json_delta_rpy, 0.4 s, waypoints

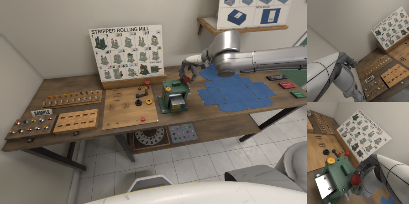R 572 -257 196, -1 -2 -100, 88 47 -1, 30, tips 15 27 134, 26 76 135, 7 70 134, -11 47 60. L 435 516 445, 0 0 -100, -100 0 0, 104, tips 9 10 133, 25 -112 135, 6 -113 135, -11 -113 131. Base. Head -9 51. Camera 129 -12 600, 61 -10 -78, -16 -99 0

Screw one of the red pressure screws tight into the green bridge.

{"right": {"position": {"x": 0.2, "y": 0.1, "z": 1.6}, "rotation": {"roll": 0.5, "pitch": 0.0, "yaw": 39.4}, "grip": 0.38, "thumb": {"thumb_x": -0.9, "thumb_y": -3.5, "thumb_z": 0.2}, "index": {"index_x": 0.0, "index_y": 0.9, "index_z": 0.0}, "middle": {"middle_x": 0.5, "middle_y": 8.4, "middle_z": 1.0}, "ring": {"ring_x": 0.1, "ring_y": -2.5, "ring_z": 9.4}}, "left": {"position": {"x": -0.7, "y": 0.8, "z": 0.3}, "rotation": {"roll": 0.1, "pitch": -0.1, "yaw": 0.0}}, "base": {"forward": -0.2, "left": 0.1, "turn_left": 0.0}}
